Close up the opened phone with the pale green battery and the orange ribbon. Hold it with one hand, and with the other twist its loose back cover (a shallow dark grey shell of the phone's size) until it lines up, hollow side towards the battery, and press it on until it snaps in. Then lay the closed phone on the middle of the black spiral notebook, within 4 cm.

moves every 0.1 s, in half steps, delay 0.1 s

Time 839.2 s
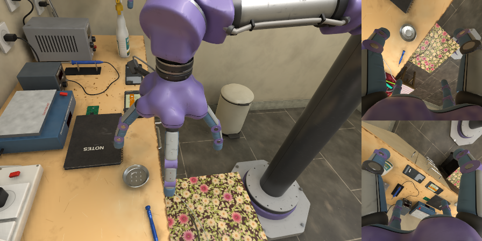C543 R486561467500600500503500400195t500390679i609500679m500609679r391500679 L501592327500600500496500600195t500610679i610500679m500390679r390500679

hold
Ri503500499r497500499
Ri513500494r487500494
Ri523500489r477500489
Ri530500482r470500482
Ri521500487r479500487
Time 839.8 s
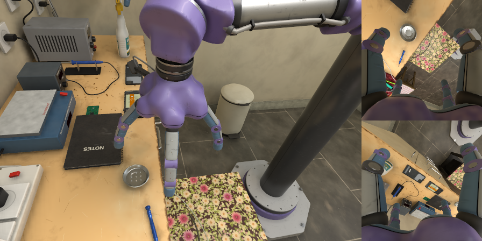C543 R486561467500600500503500400195t500390679i637500665m500609679r363500665 L501592327500600500496500600195t500610679i610500679m500390679r390500679

Ri514500489r486500489
Ri506500495r494500495
hold
hold
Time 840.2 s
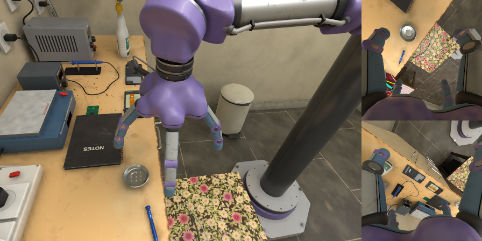C543 R486561467500600500503500400195t500390679i646500658m500609679r354500658 L501592327500600500496500600195t500610679i610500679m500390679r390500679

hold
R499502499497500500500
R497504497496500502500
R494506494493500502500
R491508492490500502500
R489510492487500502500
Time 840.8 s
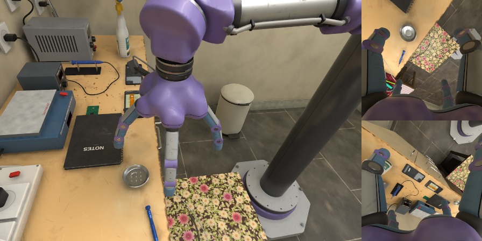C543 R485562466499600496504496400195t500390679i646500658m500609679r354500658 L501592327500600500496500600195t500610679i610500679m500390679r390500679

R486512489484500502500
R484514485482500505500
R483516483479502505500
R480516483476502505500
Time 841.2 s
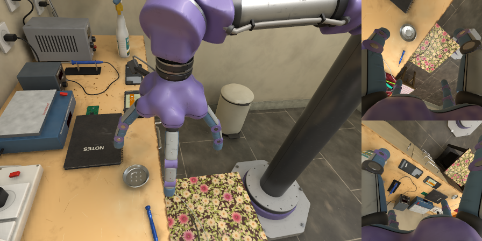C543 R482565463497599485504485401195t500390679i646500658m500609679r354500658 L501592327500600500496500600195t500610679i610500679m500390679r390500679

R478518482475502506500
R476520479473502508500
R474520478472504509500
R473520477472506509500
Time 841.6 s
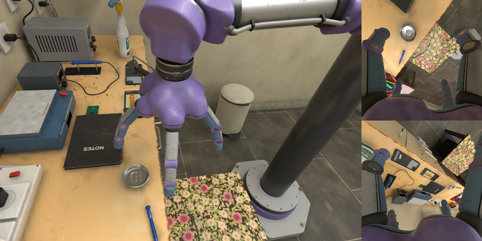C543 R477568459493594467503467406195t500390679i646500658m500609679r354500658 L501592327500600500496500600195t500610679i610500679m500390679r390500679

R471520475471506511500
R468520475471506511500
R468522475471508511500
R468522475471508511500
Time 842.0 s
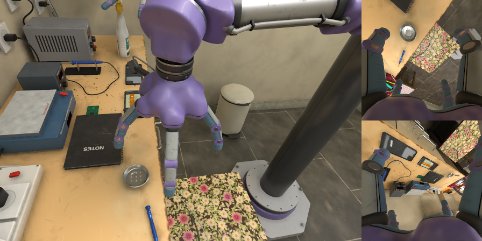C543 R471572453485584448502448415195t500390679i646500658m500609679r354500658 L501592327500600500496500600195t500610679i610500679m500390679r390500679

R468522475471510511500
R468522475472512512500
R471524475472512512500
R473524477475512512500
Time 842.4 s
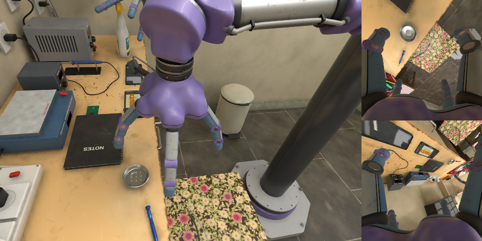C543 R464576447475570434501432427195t500390679i646500658m500609679r354500658 L501592327500600500496500600195t500610679i610500679m500390679r390500679

R474524478476512510500
R476522479476512510500
R477524481478514509500
R480522481480514506500
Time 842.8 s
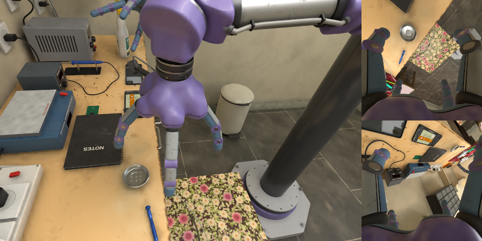C543 R459581442464556425501420440195t500390679i646500658m500609679r354500658 L501592327500600500496500600195t500610679i610500679m500390679r390500679

R483522481483512506500
R487522482483512506500
R488520483486512506500
R488518486487510505500
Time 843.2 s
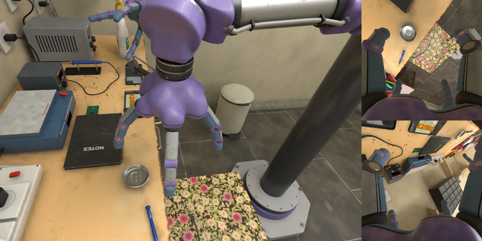C543 R455585438455544422500413451195t500390679i646500658m500609679r354500658 L501592327500600500496500600195t500610679i610500679m500390679r390500679

R488516486489508503500
R493514487492508503500
R496512490494506503500
R498510493496504502500
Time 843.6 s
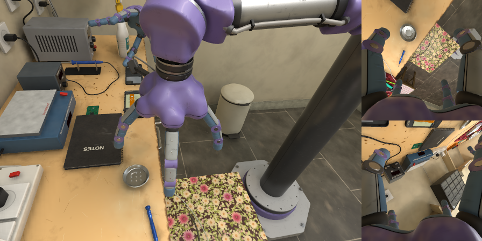C543 R453588436450537422500410457195t500390679i646500658m500609679r354500658 L501592327500600500496500600195t500610679i610500679m500390679r390500679

R497506494497504500500
hold
hold
hold
